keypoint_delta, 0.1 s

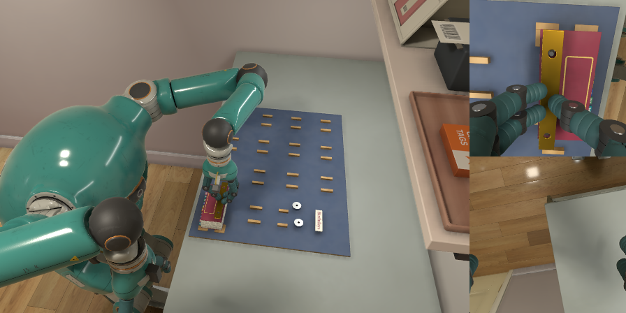R -163 681 321, 0 100 0, 27 0 96, 126, tips 0 -75 146, 12 74 147, -12 74 147. L -39 856 707, 1 100 1, -99 1 15, 1, tips 0 9 146, 12 -9 147, -12 -9 147. Base. Camera 1754, 0 70 71, 100 0 0

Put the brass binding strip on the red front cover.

R500500500 L500505500505500499496500501t500490496i500506497m500506498 B500500500
